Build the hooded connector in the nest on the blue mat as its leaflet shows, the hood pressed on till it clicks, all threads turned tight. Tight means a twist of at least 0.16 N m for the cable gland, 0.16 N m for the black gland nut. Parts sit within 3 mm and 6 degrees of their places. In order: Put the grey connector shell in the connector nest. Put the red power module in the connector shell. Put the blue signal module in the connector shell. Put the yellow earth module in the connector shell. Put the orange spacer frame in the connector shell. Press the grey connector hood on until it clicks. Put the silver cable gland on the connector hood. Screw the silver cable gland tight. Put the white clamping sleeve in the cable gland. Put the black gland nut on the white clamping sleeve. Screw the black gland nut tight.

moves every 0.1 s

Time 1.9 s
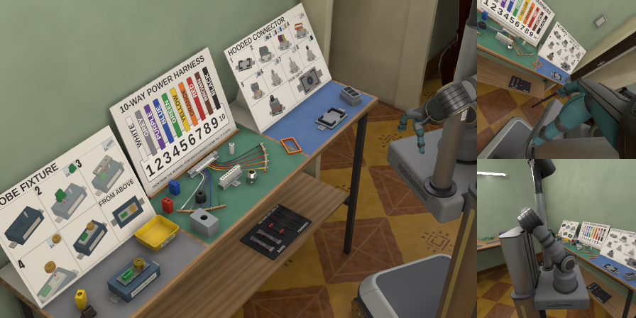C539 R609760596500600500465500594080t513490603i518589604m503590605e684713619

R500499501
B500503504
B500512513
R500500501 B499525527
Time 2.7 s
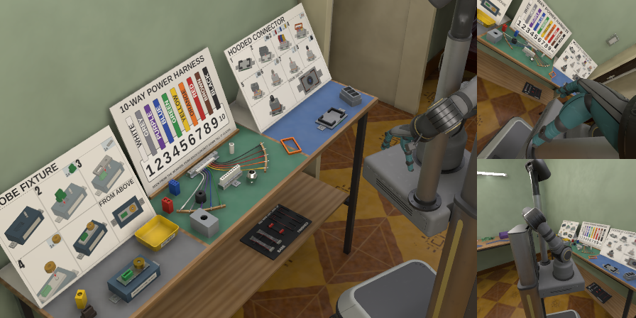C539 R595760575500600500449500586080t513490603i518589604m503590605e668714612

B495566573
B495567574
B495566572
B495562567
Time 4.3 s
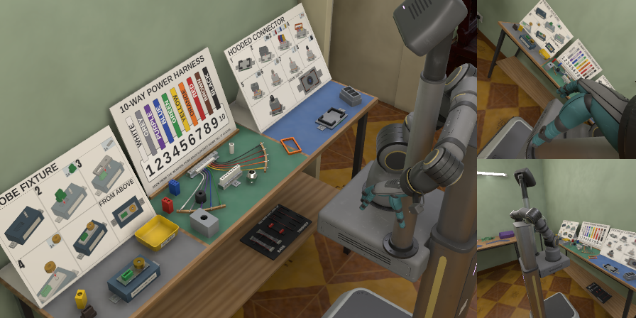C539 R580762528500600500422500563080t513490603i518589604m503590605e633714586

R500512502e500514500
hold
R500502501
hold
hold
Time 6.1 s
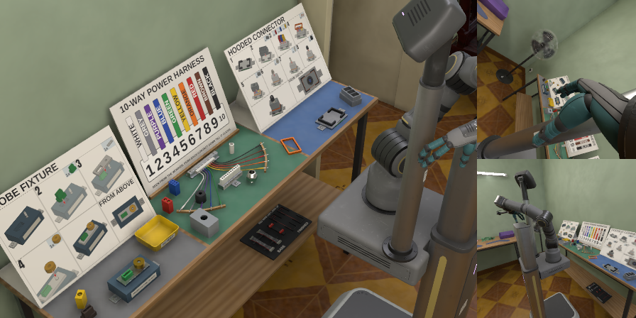C539 R611725533469595510407472475080t513490603i518589604m503590605e636719609

R542456523498472520500
R540458529495474522500
R536461537491478524500
R531464544488483524500
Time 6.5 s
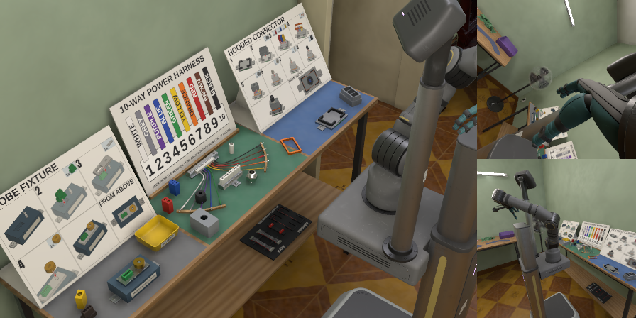C539 R625709542445583491431448449080t513490603i518589604m503590605e636723623

R520470552486492523500e500528545
R509476558484500521500e499531542
R497483560484508517500
R488488561485514513500
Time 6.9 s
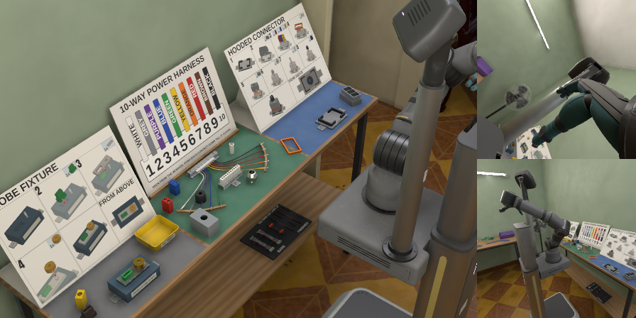C539 R629699561426562474450424459080t513490603i518589604m503590605e636734638

R480492559486519509500
R474495557488523506500
R470497555489526503500e506523511
R467498553490527500500
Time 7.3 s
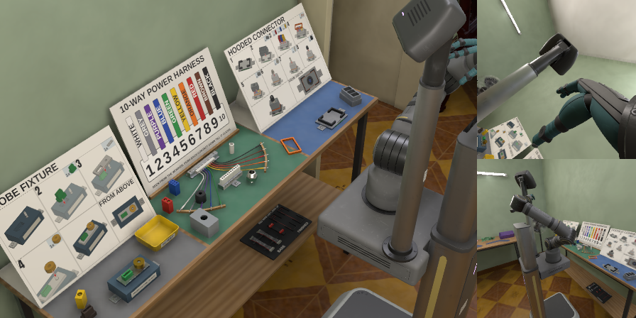C539 R621697582416552485450415484080t513490603i518589604m503590605e638745645

R464498552490529498500
R462499551491530496500
R460499550492531495500e510510497
R459499549493531494500e508504495
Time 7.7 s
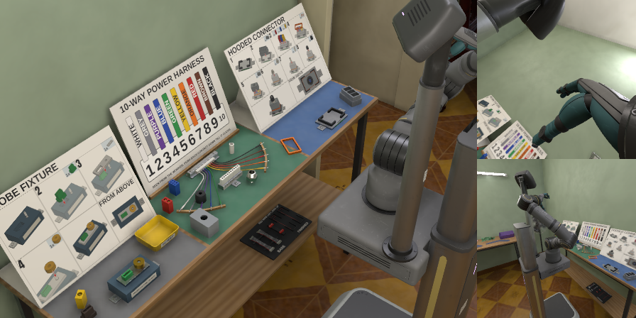C539 R608696601416554508447416512080t513490603i518589604m503590605e640750646

R457499548494532493500e508499492
R456499547494533493500e509495489
R455499546495534492500e516492480
R454499546495534492500e520487471
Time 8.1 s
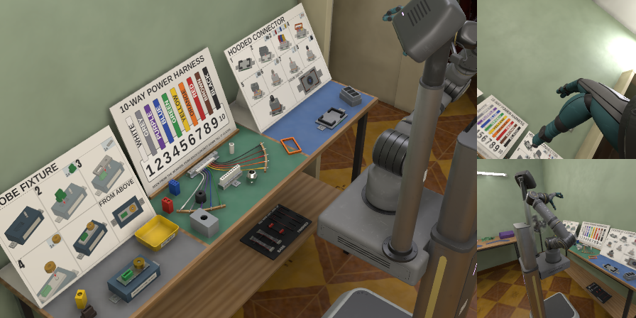C539 R593696618430563534449423539080t513490603i518589604m503590605e643749643

R453499546496534491500e522480460
R453499547496535490500e514470456
R452500547497535489500e505460450
R453500546498534490500
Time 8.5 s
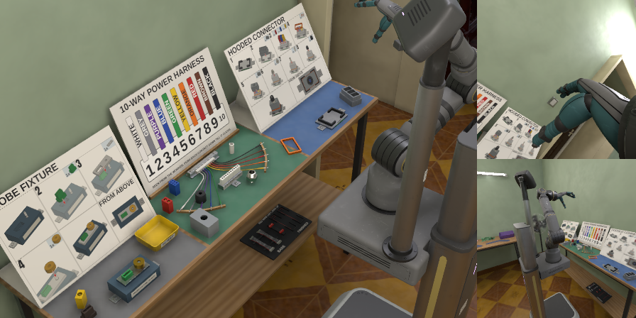C539 R577696635457572554461431561080t513490603i518589604m503590605e649739629

R459500540498529491500
R468500531499523493500
R481500519500514496500
R491500509
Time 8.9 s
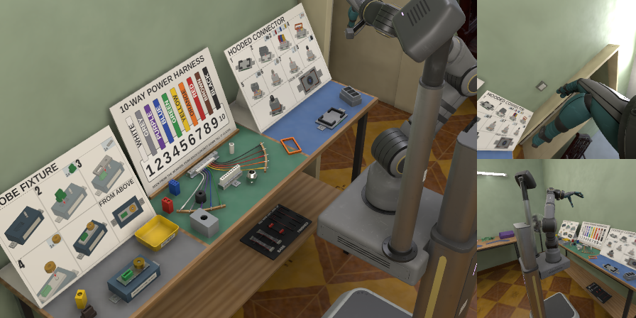C539 R566696647482576562475436572080t513490603i518589604m503590605e642726618

hold
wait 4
R499500501
R498500501
hold
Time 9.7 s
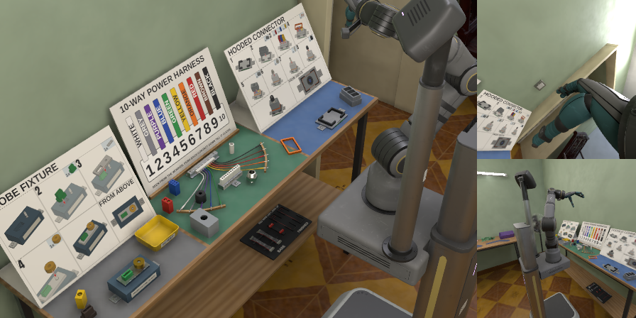C539 R566696647483576563476435572080t513490603i518589604m503590605e642725617

hold
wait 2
R498499501
R496499502499501499500
R492500503498503498500e493491491
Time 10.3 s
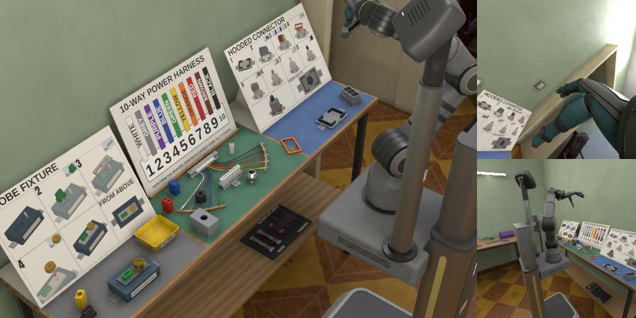C539 R565696647483576562476435572080t513490603i518589604m503590605e641725617

R488501504497505497500e489487483
R484501506496507497500e485483477
R480503509494509497500e478480474
R476506514493511497500e471477472
